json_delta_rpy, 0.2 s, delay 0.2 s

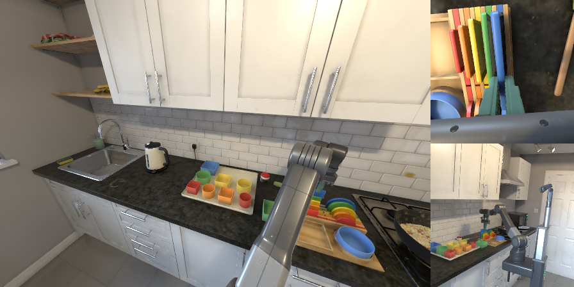R 651 -342 156, -2 9 -100, 100 -5 -2, 8. Base. Camera -78 23 691, 88 25 -40, 27 -96 0

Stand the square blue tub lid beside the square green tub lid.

{"arm": {"position": {"x": 0.2, "y": 2.9, "z": -3.7}, "rotation": {"roll": -1.9, "pitch": 0.0, "yaw": 0.0}, "grip": 0.00}}
